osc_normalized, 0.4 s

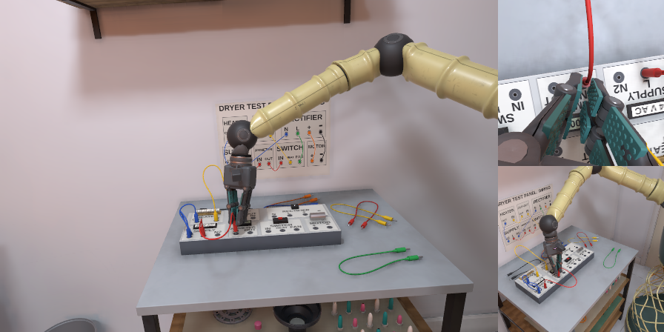R 781 33 88, -9 26 -96, 94 33 0, 10. Camera 176 597 499, 66 -68 -30, -73 -68 -6

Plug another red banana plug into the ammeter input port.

[0.004, -0.004, 0.030, -0.359, -0.119, -0.001, 0.99]
